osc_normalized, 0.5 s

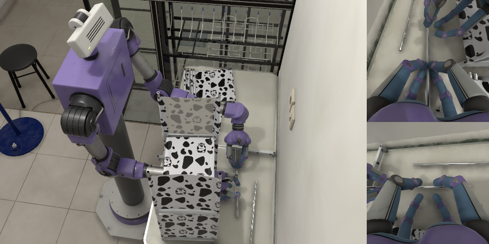R 642 -153 54, 66 25 -71, -42 -66 -63, 47, tips 0 -33 179, 33 0 179, 0 33 179, -33 0 179. L 643 -3 44, 9 -70 -71, -63 -59 50, 12, tips 0 15 179, 14 0 179, 1 -17 180, -18 1 180. Camera 632 -1008 1743, -15 58 -80, 98 19 -4

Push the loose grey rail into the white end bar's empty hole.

[0.000, 0.000, 0.000, 0.000, 0.000, 0.000, 0.52, 0.000, 0.000, 0.000, 0.000, 0.000, 0.000, 0.000, 0.000, 0.000, 0.000, 0.000, 0.000, 0.000, 0.000, 0.003, 0.000, 0.000, 0.000, 1.00, 0.000, -0.027, -0.009, -0.038, 0.002, -0.014, -0.002, 0.027, -0.013, 0.030, -0.001, -0.012]
